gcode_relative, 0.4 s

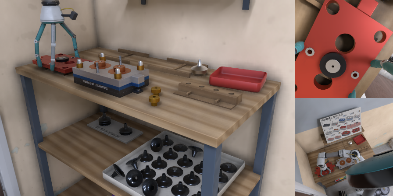R 449 285 27, -4 0 -100, -99 -13 4, 125, tips 0 -90 198, 34 44 203, -41 45 205. Base. Camera 12 -693 311, 62 68 -39, 74 -68 -2

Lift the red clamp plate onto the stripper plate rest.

G91 G1 X0.0 Y-0.2 Z3.1 A0.0 B0.0 C0.0 S174.9
M100 (thumb) 0.0 -67.8 -8.9
M100 (index) 80.1 44.8 -7.6
M100 (middle) -70.3 38.9 -12.4
